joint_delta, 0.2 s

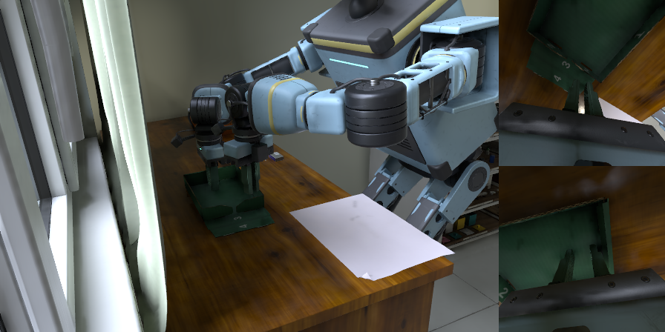R joints 98 22 -73 88 67 -96 63, 540 -91 14, 1 0 -100, -3 -100 0, 29. L joints 117 28 -92 101 85 -87 4, 499 100 73, 0 0 -100, -93 -36 0, 11. Torso joints 341. Base. Camera 807 927 492, -32 -87 -38, -93 37 -6

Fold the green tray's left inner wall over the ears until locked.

R492498494492495509495501 L511523499441507499634500 T498 B500500500
